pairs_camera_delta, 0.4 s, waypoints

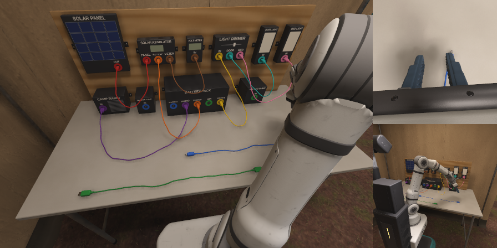R 477 -40 648, 49 52 70, 43 55 -71, 33. Base. Head -8 44. Camera 550, 0 -72 -70

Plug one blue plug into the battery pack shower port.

position x=-2 y=+64 z=+1 rotation rx=+4.9 ry=+7.0 rz=+9.8 | base forward=+0 left=+0 turn_left=+0.0 | head pan=-0.3 tilt=+0.1
